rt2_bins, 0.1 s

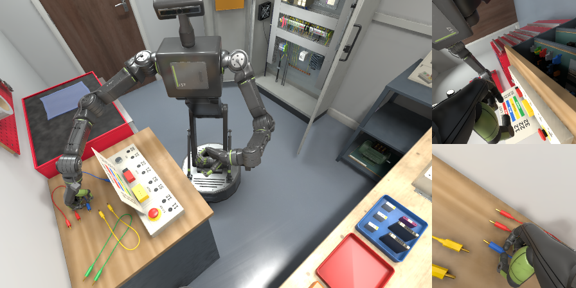R 628 -418 899, -4 26 -96, 68 -70 -22, 0, tips 18 37 105, 19 57 106, 6 45 62, -10 43 56, -22 42 51. L 508 71 1026, 55 -78 -30, 82 57 0, 15, tips 17 -26 106, 17 -68 108, 6 -44 74, -10 -40 66, -22 -39 60. Base. Camera 926 232 1724, -61 -11 -78, -9 99 -7

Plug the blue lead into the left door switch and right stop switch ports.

0 128 128 131 128 128 128 254 128 128 128 128 128 128 128 128 128 128 128 128 128 128 128 128 128 128 128 128 128 215 128 128 128 128 128 128 128 128 128 128 128 128 128 128 128 128 128 128
